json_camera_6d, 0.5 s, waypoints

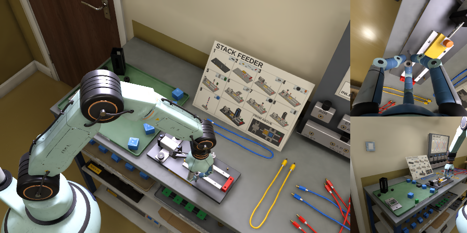R 79 208 1261, -2 60 80, 60 -63 49, 12, tips 0 -15 146, 12 6 147, -12 6 146. Base. Camera 2104, -1 -60 -80
{"arm": {"position": [0.079, 0.208, 1.261], "rotation": [-0.797, -0.490, 0.352, 0.603, -0.630, 0.489], "gripper": 0.012, "thumb": [0.000, -0.015, 0.146], "index": [0.012, 0.006, 0.147], "middle": [-0.012, 0.006, 0.146]}, "base": [0.000, 0.000, 0.000]}

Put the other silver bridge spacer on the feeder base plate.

{"arm": {"position": [0.079, 0.216, 1.272], "rotation": [-0.798, -0.490, 0.352, 0.603, -0.630, 0.489], "gripper": 0.000, "thumb": [0.000, -0.004, 0.140], "index": [0.000, -0.005, 0.139], "middle": [-0.002, 0.000, 0.141]}, "base": [0.000, 0.000, 0.000]}
